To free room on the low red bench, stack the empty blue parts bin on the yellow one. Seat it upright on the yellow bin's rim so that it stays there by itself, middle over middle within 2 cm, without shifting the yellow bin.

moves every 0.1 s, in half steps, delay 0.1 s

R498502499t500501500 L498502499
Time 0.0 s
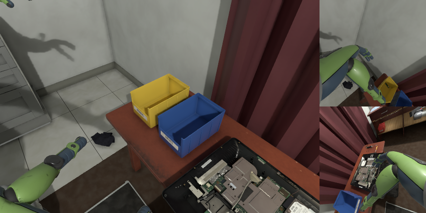C543 R477567278546556569569527432118t515472641i523610644m506610644e385463213 L395539400581558510517494402118t515527641i523390644m506390644e272461358

R499502502t500506502i500494500m500494500
R499504506498498499500t500511502i500488500m500488500
R503510520496494495500t500511504i500488500m500488500
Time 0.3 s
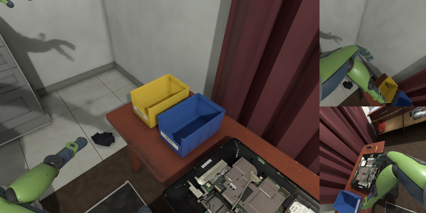C543 R477567278546556569569527432118t515474641i523609644m506609644e385463213 L395539400581558510517494402118t515527641i523390644m506390644e272461358

R508516539491490491500t500512501i500488500m500488500
R516526562484482487500t500510500i500488500m500488500
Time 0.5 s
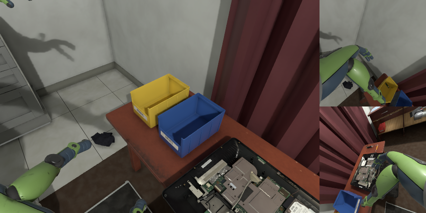C543 R477567279545557569569526433103t515482644i523599644m506600644e385463214 L395539400581558510517494402118t515527641i523390644m506390644e272461358

R523536586478476481500t500506498i500488500m500488500
R528546602473472478500t500505499i500488500m500488500
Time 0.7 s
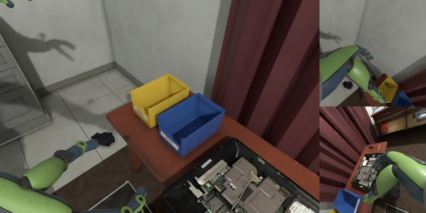C543 R478569283545558569572522435088t515490645i523592644m506593644e389464217 L395539400581558510517494402118t515527641i523390644m506390644e272461358

R528552614472468475500t500506501i500488500m500488500
R530554620472468473500i500488500m500488500
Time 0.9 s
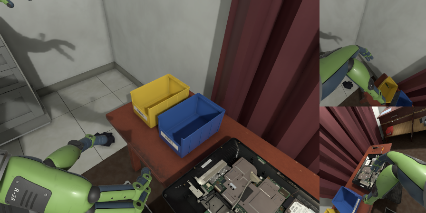C543 R480572290543560568578513439080t515490645i523585644m506585644e395466223 L395539400581558510517494402118t515527641i523390644m506390644e272461358

R530556620472466473500t500508499i500488500m500488500
R530560620472466473500t500506500i500494500m500490500
